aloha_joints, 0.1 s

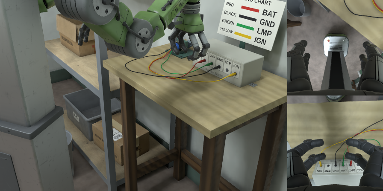R joints 16 -25 60 82 111 159 37, 412 -291 972, 0 0 -100, 54 84 0, 46, tips 19 -31 131, 18 31 131, -18 31 131, -18 -31 131. L joints -29 -36 87 59 126 141 -115, 388 24 987, 0 0 -100, 0 -100 0, 126, tips 18 74 147, 18 -74 147, -18 -74 147, -18 74 147. Torso joints 802. Base. Camera -564 -554 1376, 80 35 -48, 39 -92 -1
[-0.513, -0.636, 1.511, 1.030, 2.193, 2.453, -2.007, 1.00, 0.018, 0.074, 0.147, 0.018, -0.074, 0.147, -0.018, -0.074, 0.147, -0.018, 0.074, 0.147, 0.274, -0.438, 1.050, 1.426, 1.932, 2.768, 0.652, 0.36, 0.019, -0.031, 0.131, 0.018, 0.031, 0.131, -0.018, 0.031, 0.131, -0.018, -0.031, 0.131, 0.802, 0.000, 0.000, 0.000]

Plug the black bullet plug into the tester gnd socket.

done
